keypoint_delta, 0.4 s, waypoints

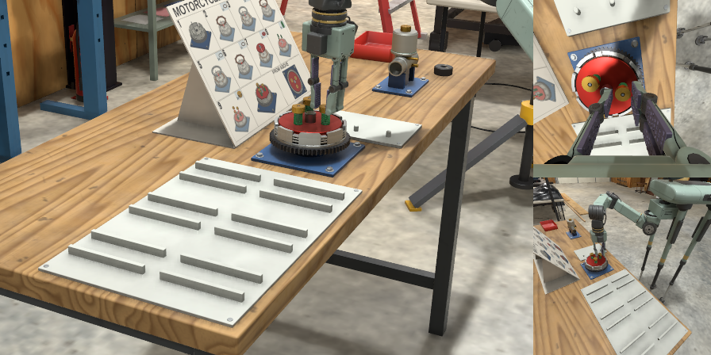R 121 518 1557, 0 100 0, 79 0 -61, 30. Base. Camera 626, 1 40 92, 100 -2 0

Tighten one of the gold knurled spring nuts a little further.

R494485499492500458509500545
